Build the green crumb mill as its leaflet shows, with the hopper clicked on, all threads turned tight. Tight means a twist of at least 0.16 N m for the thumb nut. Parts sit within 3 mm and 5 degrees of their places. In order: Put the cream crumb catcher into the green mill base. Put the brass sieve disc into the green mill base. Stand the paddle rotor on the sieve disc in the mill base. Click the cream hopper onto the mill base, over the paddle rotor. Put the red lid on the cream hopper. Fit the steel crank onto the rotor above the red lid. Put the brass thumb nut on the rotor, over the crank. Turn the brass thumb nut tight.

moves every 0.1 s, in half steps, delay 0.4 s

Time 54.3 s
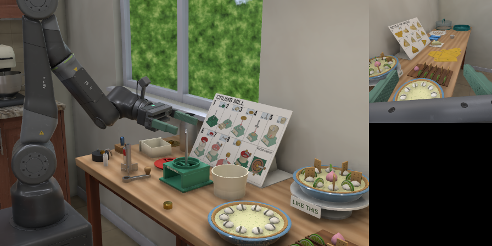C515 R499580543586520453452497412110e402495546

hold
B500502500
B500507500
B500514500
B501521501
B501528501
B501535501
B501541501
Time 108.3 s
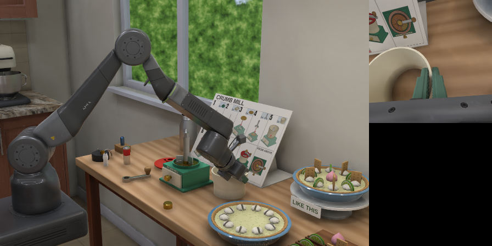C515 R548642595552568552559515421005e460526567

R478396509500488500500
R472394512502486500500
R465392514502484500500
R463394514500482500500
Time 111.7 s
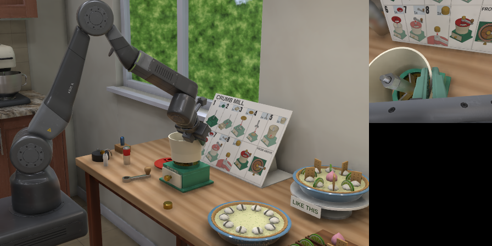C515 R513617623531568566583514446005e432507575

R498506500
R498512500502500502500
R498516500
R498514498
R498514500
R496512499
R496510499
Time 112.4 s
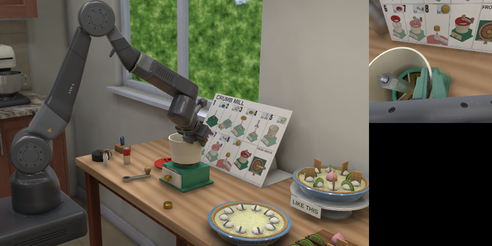C515 R514619623531568567583515446005e434508575

R498508500
hold
hold
R498498500500500500517
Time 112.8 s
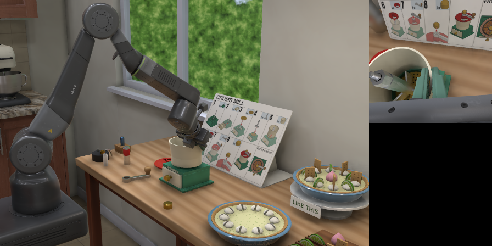C515 R514622623531568567583516446005e436509576

hold
hold
hold
R496498497
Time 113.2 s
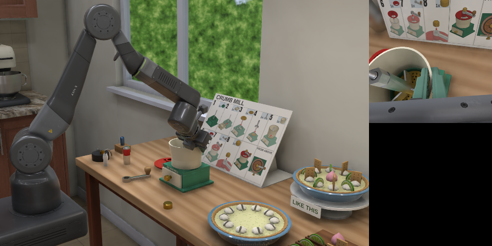C515 R514624623531568567583516446005e437510576

R493492493
R490484486
R486472473
R482466464
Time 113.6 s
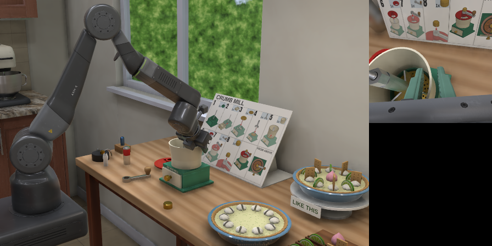C515 R514624623530568567583516446022e437510576

R473466469499496496500
R466472482497494493540
R455480505494490489540
R448488522492484487540
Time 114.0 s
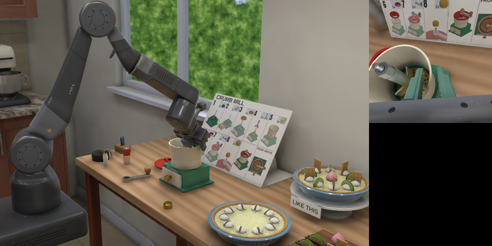C515 R512619619531568567583516446022e434508574

R454496531492484487540
R465500537494488487540
R487500542497492491540
R505504543498496498540
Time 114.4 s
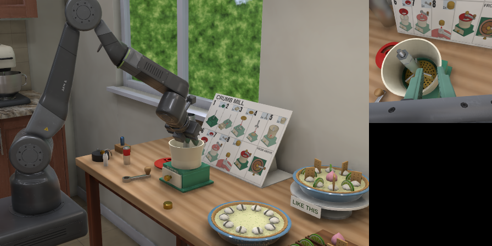C515 R505615616531568567586510450022e425503571

R511508534500498500540
R509510522500500500533
R505510509
R500512502
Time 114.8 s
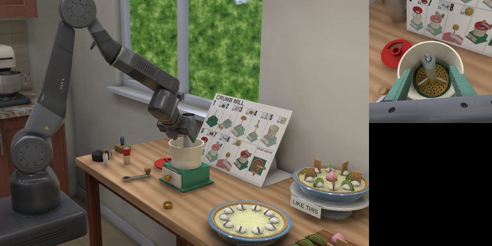C515 R498614625531568567591500458066e421502574

R498512500
R496516499
R496522499
R496526499
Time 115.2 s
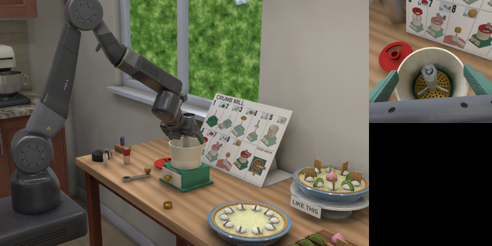C515 R500617629530568566591500458110e424503577

R498530500
R498532500
hold
hold
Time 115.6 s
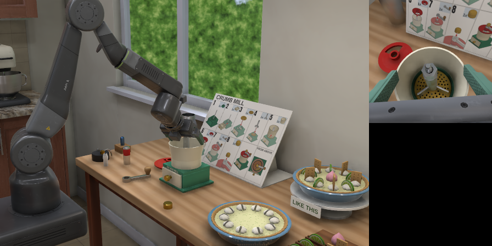C515 R500618629531567567591500458110e425504577

R498520500
R498510500
R496494497
R495482493
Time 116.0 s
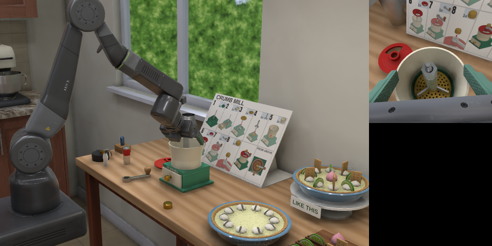C515 R500618629532566568591500458110e426504577

R489478480
R484484465
R489492458502502502500
R503494458503506505460
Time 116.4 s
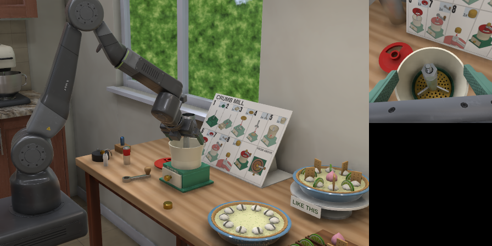C515 R500617629531567567591500458110e425504577

R527498462504512511460
R544500469506514515460
R548504480508514515460
R544506489506514511460
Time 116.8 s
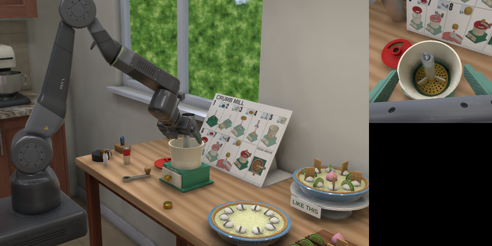C515 R498614623531568567591501458110e421502573

R533512508503508507460
R520520526502504502500
R513524531
R510526526500500500492
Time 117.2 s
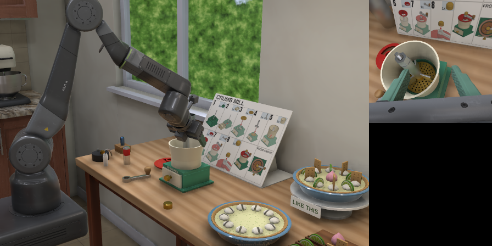C515 R508614616530568567585513448069e426504571

R505524519
R502518511
R499508504
hold
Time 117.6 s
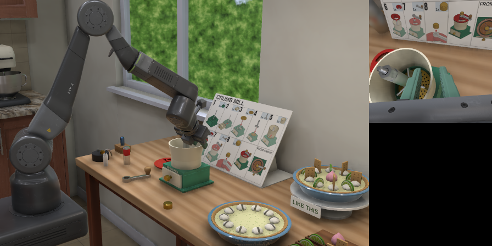C515 R513619621531568567583516446022e433507574

hold
R498498500500500500478
hold
hold
